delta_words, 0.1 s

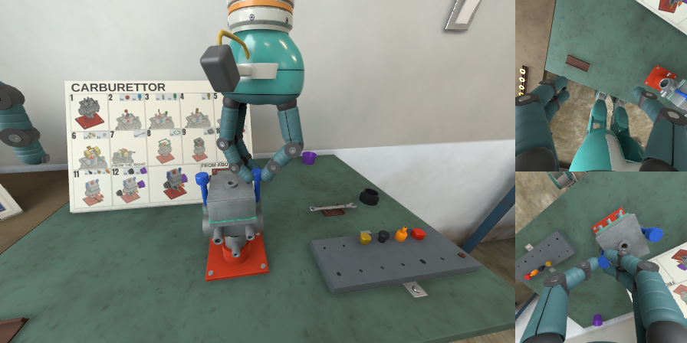R 3 111 207, 0 100 0, -93 0 36, 4, tips 0 -11 144, 12 12 146, -12 10 145. L -275 63 132, 1 100 1, 87 -1 49, 95, tips 0 56 146, 12 -55 147, -12 -56 147. Base. Head -9 29. Camera 283, 0 48 88, 100 0 0

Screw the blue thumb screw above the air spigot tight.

R left 1 up 1 near 1 cw 9 close 4t500520489i500483492m500486493 L right 0t500500500i500500500m500500500 B500500500 E501500
